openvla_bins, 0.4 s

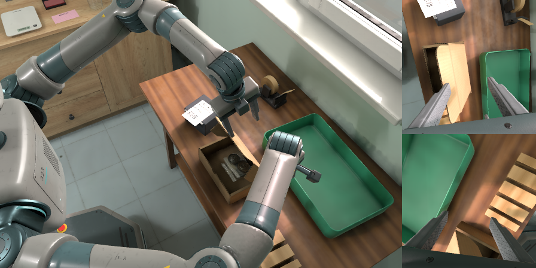R 239 156 981, 18 47 86, -70 68 -23, 90. L 128 -29 988, 26 46 85, 83 -55 4, 80. Camera 1035, 0 -60 -80

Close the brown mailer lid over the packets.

125 89 163 124 74 64 179 94 166 148 131 133 124 159
